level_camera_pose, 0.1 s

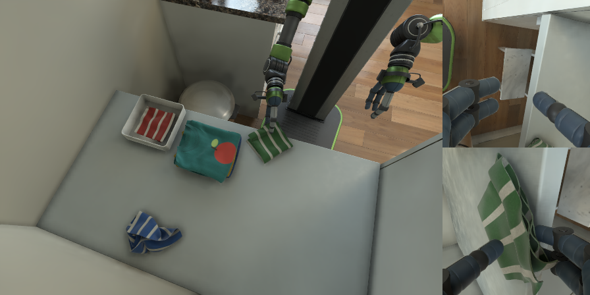R 149 806 397, -9 59 -80, 6 81 59, 27, tips 0 -21 144, 12 24 146, -12 21 146. L 476 704 408, -12 91 -41, -26 -42 -87, 33, tips 0 25 146, 12 -24 147, -12 -25 147. Base. Camera 831, -5 93 37, 100 5 0
R537701349491559420506581559027t500500500i500500500m500500500 L619676352488591459474458413033t500500500i500500500m500500500 B500500500

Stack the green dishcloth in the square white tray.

R537701349491559420506581559023t500503500i500497500m500498500
